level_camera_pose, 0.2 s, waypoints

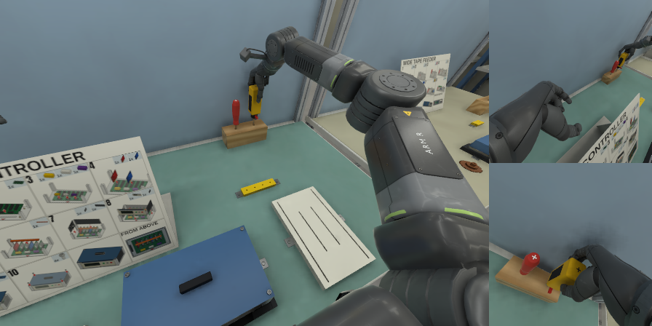R 52 300 673, -3 100 2, -34 -3 94, 36, tips 15 21 124, 24 72 125, 6 73 125, -11 43 56, -22 42 51. L -489 196 280, 64 77 3, 5 0 -100, 30, tips 15 -15 124, 15 -78 126, 6 -44 74, -10 -40 66, -22 -38 59. Base. Camera 501, 2 71 71, 100 -2 0
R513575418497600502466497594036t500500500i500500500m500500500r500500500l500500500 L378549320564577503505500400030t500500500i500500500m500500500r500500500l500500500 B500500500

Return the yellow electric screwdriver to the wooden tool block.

R513577418497600502466497594021t501524493i500488497m499488496l501500500 Lt500501500m500500499l501500500
